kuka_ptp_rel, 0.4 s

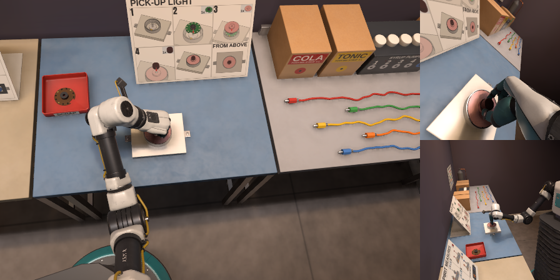R joints 35 5 80 -36 -111 80, 504 -369 70, 1 0 -100, -11 -99 0, 11, tips 16 29 124, 16 64 126, 7 45 63, -10 42 56, -22 42 51. Torso joints 365. Base. Camera 82 -280 1075, 31 -22 -92, -32 -94 12

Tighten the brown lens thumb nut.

PTP_REL {A1 -0.14, A2 -0.11, A3 0.10, A4 -0.14, A5 0.33, A6 -0.48}
GRIP(0.0)
SET_thumb({thumb_x 0.1, thumb_y -7.0, thumb_z 2.6})
SET_index({index_x -2.1, index_y 7.7, index_z 2.9})
